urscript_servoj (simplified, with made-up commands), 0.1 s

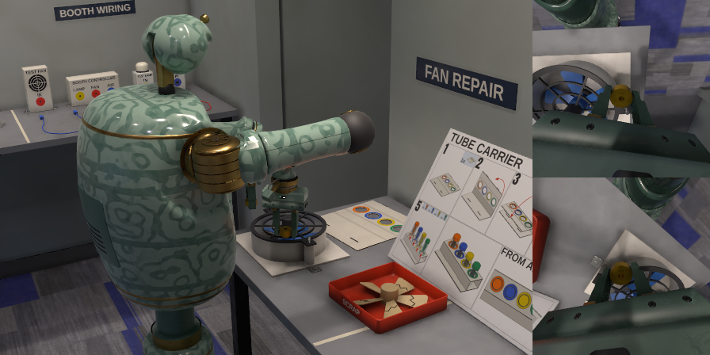R joints 98 9 -116 111 -116 76 -143, 324 -4 111, -1 1 -100, -69 73 1, 35. L joints 49 52 -62 126 106 -122 88, 343 220 112, 0 1 -100, 34 94 1, 34. Torso joints 455. Base. Camera -536 -1469 911, 45 82 -36, 87 -50 -4
right: servoj([1.7043, 0.1614, -2.0202, 1.9362, -2.0166, 1.3292, -2.4995])
right: rq_move(174)
left: servoj([0.8631, 0.9002, -1.0854, 2.2002, 1.8558, -2.1261, 1.5372])
left: rq_move(176)
set_torso([0.455])
set_base([0.000, 0.000, 0.0000])

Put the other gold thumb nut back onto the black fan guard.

right: servoj([1.7086, 0.1897, -2.0286, 1.8391, -1.9654, 1.3162, -2.6313])
right: rq_move(180)
left: servoj([0.9040, 0.8575, -1.0795, 2.0758, 1.8621, -2.1198, 1.8243])
left: rq_move(183)
set_base([0.000, 0.000, -0.0001])
